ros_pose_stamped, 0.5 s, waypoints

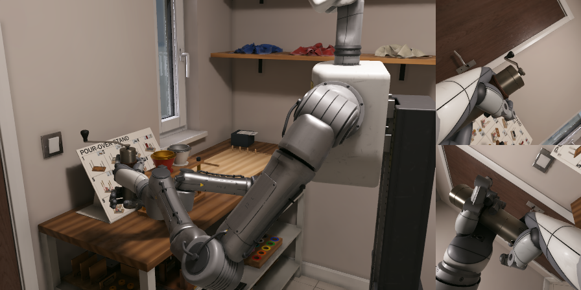R 674 93 1066, 7 99 15, 98 -10 16, 29, tips 15 27 134, 24 75 135, 6 68 135, -11 69 131. L 688 -13 1166, 34 -92 21, -91 -37 -17, 0, tips 18 -41 121, 22 -46 100, 6 -33 91, -9 -28 80. Base. Camera 35 1105 1564, 30 -91 -27, -95 -31 -1
right_pose: {position: {x: 0.6735, y: 0.0926, z: 1.0656}, orientation: {x: -0.442, y: -0.481, z: -0.595, w: 0.469}}
right_gripper: {position: 0.0285}
right_thumb: {thumb_x: 0.0147, thumb_y: 0.0266, thumb_z: 0.1338}
right_index: {index_x: 0.0245, index_y: 0.0747, index_z: 0.1354}
right_middle: {middle_x: 0.0062, middle_y: 0.0680, middle_z: 0.1354}
right_ring: {ring_x: -0.0109, ring_y: 0.0693, ring_z: 0.1314}
left_pose: {position: {x: 0.6883, y: -0.0130, z: 1.1663}, orientation: {x: 0.484, y: -0.404, z: 0.673, w: 0.387}}
left_gripper: {position: 0.0000}
left_thumb: {thumb_x: 0.0181, thumb_y: -0.0408, thumb_z: 0.1212}
left_index: {index_x: 0.0223, index_y: -0.0459, index_z: 0.0995}
left_middle: {middle_x: 0.0059, middle_y: -0.0326, middle_z: 0.0913}
left_ring: {ring_x: -0.0089, ring_y: -0.0277, ring_z: 0.0803}
base: {forward: 0.0000, left: 0.0000, turn_left: 0.000}

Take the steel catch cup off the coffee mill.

right_pose: {position: {x: 0.6735, y: 0.0925, z: 1.0660}, orientation: {x: -0.442, y: -0.481, z: -0.595, w: 0.469}}
right_gripper: {position: 0.0171}
right_thumb: {thumb_x: 0.0160, thumb_y: 0.0330, thumb_z: 0.1338}
right_index: {index_x: 0.0244, index_y: 0.0746, index_z: 0.1353}
right_middle: {middle_x: 0.0062, middle_y: 0.0582, middle_z: 0.1355}
right_ring: {ring_x: -0.0109, ring_y: 0.0594, ring_z: 0.1315}
left_pose: {position: {x: 0.6882, y: -0.0143, z: 1.1667}, orientation: {x: 0.487, y: -0.404, z: 0.669, w: 0.389}}
left_thumb: {thumb_x: 0.0277, thumb_y: -0.0864, thumb_z: 0.0975}
left_index: {index_x: 0.0215, index_y: -0.0475, index_z: 0.0565}
left_middle: {middle_x: 0.0058, middle_y: -0.0439, middle_z: 0.0573}
left_ring: {ring_x: -0.0088, ring_y: -0.0447, ring_z: 0.0514}
base: {forward: 0.0000, left: 0.0001, turn_left: 0.000}
